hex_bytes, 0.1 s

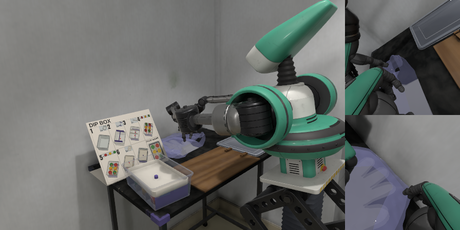R 73 475 1482, -2 100 1, -86 -2 51, 96, tips 15 -12 123, 21 106 124, 4 106 125, -12 107 122, -28 102 103. L 62 472 1326, -1 100 -1, -60 -1 -80, 26, tips 15 -18 124, 15 -75 126, 7 -43 75, -10 -40 66, -21 -39 59. Base. Camera 1341, -1 24 97, 100 5 0

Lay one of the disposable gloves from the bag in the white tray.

7FD8078568008007F20008008008008008008008008008008008008008008008008067F785B80D8037F3B8D800800800800800800800800800800800800800800800800800800
